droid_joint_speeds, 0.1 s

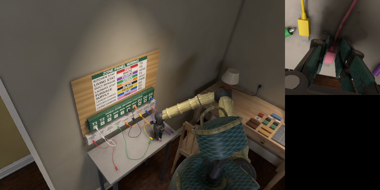R joints 105 29 50 104 -81 -57 -130, 703 -92 23, -4 -1 -100, 30 -95 0, 22. Torso joints 676. Camera -235 454 1332, 72 -29 -63, -34 -94 5

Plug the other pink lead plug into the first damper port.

[-0.02, -0.01, -0.02, -0.02, -0.02, 0.03, 0.00, 0.80, 0.000]
